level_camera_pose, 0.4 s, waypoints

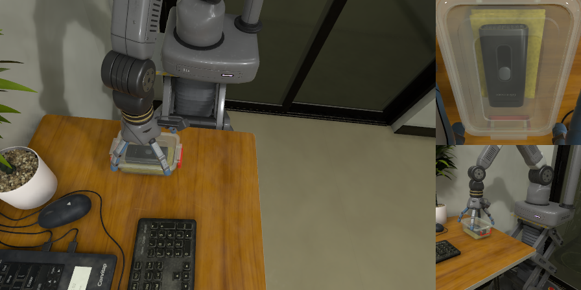R -106 525 322, 0 100 0, -73 0 -69, 126, tips 0 -81 118, 81 0 118, 0 82 118, -81 0 118. Camera 582, 10 83 55, 99 -12 0
R473631331500600500427500431126t500500500i500500500m500500500r500500500

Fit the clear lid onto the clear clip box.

R476624330501600494425497434126t500512505i481500508m500481508r520500508
